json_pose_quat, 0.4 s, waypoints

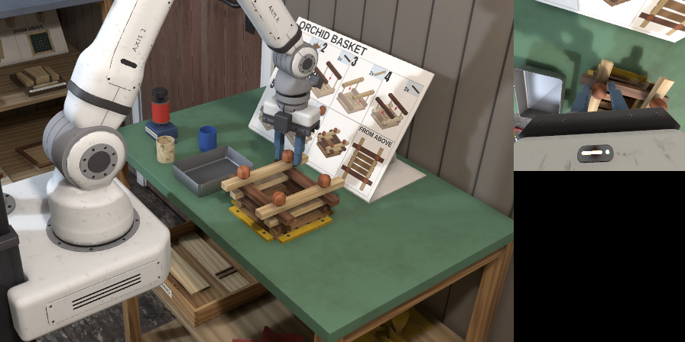R 501 -13 90, 0 0 -100, 36 -93 0, 34. Base. Camera -320 -975 828, 52 68 -53, 81 -59 3
{"arm": {"position": [0.501, -0.013, 0.090], "rotation": [0.001, -0.983, -0.185, 0.000], "gripper": 0.034}, "base": [0.000, 0.000, 0.000]}

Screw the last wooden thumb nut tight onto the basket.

{"arm": {"position": [0.500, -0.014, 0.090], "rotation": [0.001, -0.901, -0.435, 0.001], "gripper": 0.000}, "base": [0.001, 0.000, 0.000]}
